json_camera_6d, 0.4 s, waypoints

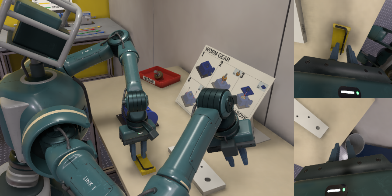R 230 157 729, 42 71 57, 90 -21 -39, 22. L -29 194 974, 2 88 47, -92 20 -33, 24. Base. Camera 666, -2 -88 -47
{"right": {"position": [0.230, 0.157, 0.729], "rotation": [0.150, -0.676, 0.722, 0.897, -0.214, -0.387], "gripper": 0.022}, "left": {"position": [-0.029, 0.194, 0.974], "rotation": [0.387, 0.430, -0.815, -0.922, 0.197, -0.334], "gripper": 0.024}, "base": [0.000, 0.000, 0.000]}

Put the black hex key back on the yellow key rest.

{"right": {"position": [0.230, 0.157, 0.729], "rotation": [0.150, -0.676, 0.722, 0.897, -0.214, -0.387], "gripper": 0.022}, "left": {"position": [-0.041, 0.129, 0.969], "rotation": [0.387, 0.430, -0.816, -0.922, 0.197, -0.334], "gripper": 0.050}, "base": [0.000, 0.000, 0.000]}
